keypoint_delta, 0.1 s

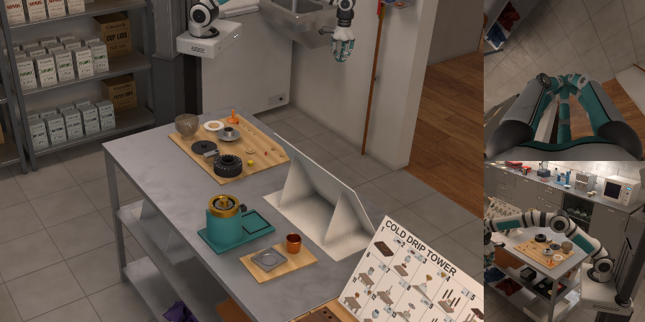R 457 1134 2627, -3 99 -12, 83 9 56, 5, tips 0 -9 146, 11 -3 147, 7 10 147, -6 9 147, -10 -3 147. Base. Camera 2146, 1 54 84, 100 -1 0

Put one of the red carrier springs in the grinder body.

R500500500505500504496499498t501508495i486506491m490488491r510489491l511503493 B483472500
